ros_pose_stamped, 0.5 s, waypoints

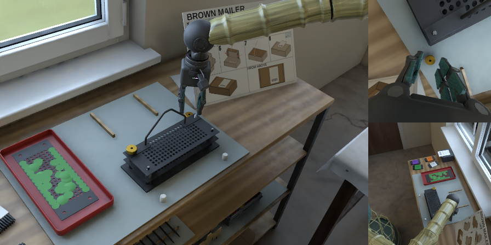R 729 -398 61, 0 0 -100, 83 56 0, 40. Base. Camera 283 406 798, 37 -65 -66, -82 -57 9
pose: {position: {x: 0.7291, y: -0.3978, z: 0.0611}, orientation: {x: -0.469, y: -0.883, z: -0.001, w: 0.003}}
gripper: {position: 0.0399}
base: {forward: 0.0000, left: 0.0000, turn_left: 0.000}

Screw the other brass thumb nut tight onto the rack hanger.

pose: {position: {x: 0.7287, y: -0.3956, z: 0.0306}, orientation: {x: -0.469, y: -0.883, z: -0.001, w: 0.003}}
base: {forward: -0.0001, left: 0.0000, turn_left: 0.000}
